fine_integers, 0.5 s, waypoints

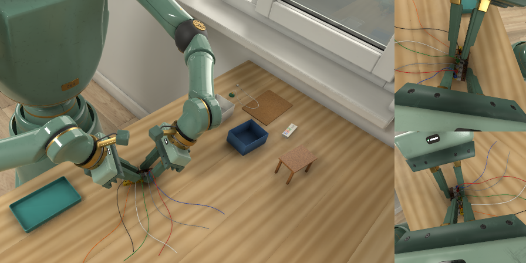R 552 -100 40, 29 58 -76, 89 -46 -1, 13. L 560 -60 17, -28 -51 -81, -88 48 0, 29. Camera 938 -432 712, -40 58 -71, 75 65 12
55246,-9994,3973,-22624,-13723,-8229,1292,55963,-5963,1692,13208,-22124,4183,2880

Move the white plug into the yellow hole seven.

55410,-9519,2944,-22628,-13726,-8192,1282,55934,-5924,755,13259,-22184,4069,50
